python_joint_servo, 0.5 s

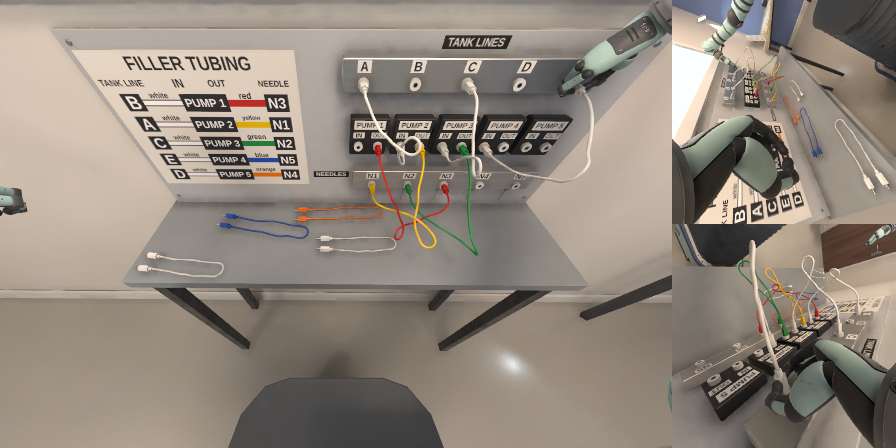R joints 91 62 -24 38 127 -133 -61, 606 -453 1207, 51 -26 -82, -7 94 -34, 3, tips 18 27 91, 16 49 92, 5 37 52. L joints 1 74 52 112 151 -119 -20, 344 442 1149, 45 12 -88, -25 97 0, 0, tips 15 -30 90, 16 -48 92, 6 -37 63. Torso joints 248. Base. Head 0 43. Camera 134 0 1370, 65 0 -76, 0 -100 0
right.servo_j([1.590, 1.077, -0.419, 0.668, 2.219, -2.323, -1.065])
right.gripper.move(0.003)
right.move_thumb(0.018, 0.027, 0.091)
right.move_index(0.016, 0.049, 0.092)
right.move_middle(0.005, 0.037, 0.052)
left.servo_j([0.012, 1.288, 0.913, 1.961, 2.638, -2.076, -0.355])
left.gripper.move(0.000)
left.move_thumb(0.015, -0.030, 0.090)
left.move_index(0.016, -0.048, 0.092)
left.move_middle(0.006, -0.037, 0.063)
torso.move(0.248)
base.move(0.000, 0.000, 0.000)
head.move(0.000, 0.749)

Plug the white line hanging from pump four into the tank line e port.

right.servo_j([1.626, 1.049, -0.427, 0.601, 2.179, -2.311, -1.105])
right.gripper.move(0.000)
right.move_thumb(0.017, 0.047, 0.079)
right.move_index(0.019, 0.031, 0.080)
left.servo_j([0.017, 1.290, 0.904, 1.957, 2.634, -2.073, -0.358])
left.move_thumb(0.015, -0.031, 0.091)
left.move_middle(0.005, -0.036, 0.062)
